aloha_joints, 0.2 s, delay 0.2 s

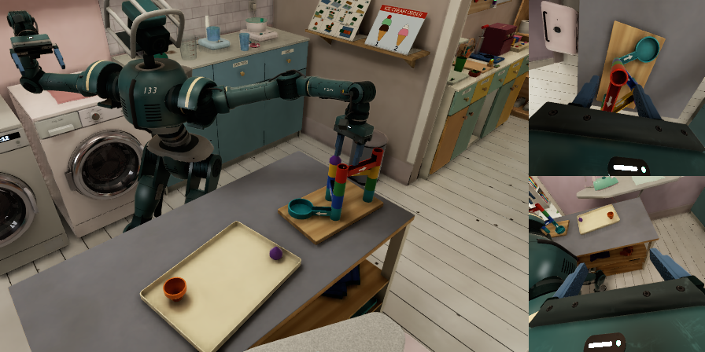R joints 58 78 10 124 -45 90 0, 266 -245 473, 41 73 -55, 89 -46 5, 110. L joints 67 121 -62 58 -77 102 -85, 77 755 273, 11 -5 -99, -46 -89 -1, 61. Torso joints 370. Base. Camera 1092 899 889, -76 -32 -57, -39 92 1
[1.169, 2.111, -1.075, 1.018, -1.351, 1.780, -1.480, 0.56, 1.016, 1.369, 0.180, 2.158, -0.792, 1.573, 0.007, 1.00, 0.370, 0.000, 0.000, 0.000]

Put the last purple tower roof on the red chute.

[1.370, 2.143, -1.221, 1.283, -1.174, 1.620, -1.147, 0.56, 1.021, 1.373, 0.173, 2.156, -0.791, 1.570, 0.005, 1.00, 0.369, 0.000, 0.000, 0.000]
